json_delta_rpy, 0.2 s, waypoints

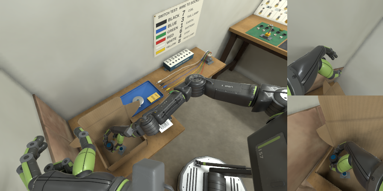R 659 35 116, 36 68 -64, 89 -46 1, 34, tips 15 23 124, 23 69 125, 6 76 126, -10 43 56, -22 41 51. L 604 128 512, 70 -67 -26, -72 -66 -24, 46, tips 15 -16 124, 24 -77 125, 6 -77 125, -10 -40 66, -21 -39 60. Base. Camera 417 166 758, 21 -55 -81, -96 -27 -7

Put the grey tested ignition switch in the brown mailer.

{"right": {"position": {"x": 6.1, "y": 3.0, "z": -38.4}, "rotation": {"roll": 0.1, "pitch": -0.1, "yaw": -0.1}, "grip": 0.20, "thumb": {"thumb_x": 1.3, "thumb_y": 19.3, "thumb_z": -5.1}, "index": {"index_x": 0.1, "index_y": -5.2, "index_z": -1.7}, "middle": {"middle_x": -0.1, "middle_y": -15.5, "middle_z": -5.0}, "ring": {"ring_x": -0.1, "ring_y": 0.2, "ring_z": -0.4}, "little": {"little_x": 0.6, "little_y": -0.8, "little_z": 0.7}}, "left": {"position": {"x": 0.1, "y": -0.2, "z": -0.2}, "rotation": {"roll": 0.1, "pitch": 0.1, "yaw": 0.0}, "thumb": {"thumb_x": 0.1, "thumb_y": 0.4, "thumb_z": -0.1}, "index": {"index_x": 0.0, "index_y": -0.1, "index_z": -0.1}, "middle": {"middle_x": 0.1, "middle_y": -0.2, "middle_z": -0.1}, "ring": {"ring_x": -0.1, "ring_y": 0.2, "ring_z": 0.2}, "little": {"little_x": 0.4, "little_y": 0.0, "little_z": -0.5}}, "base": {"forward": 0.1, "left": -0.1, "turn_left": 0.0}}
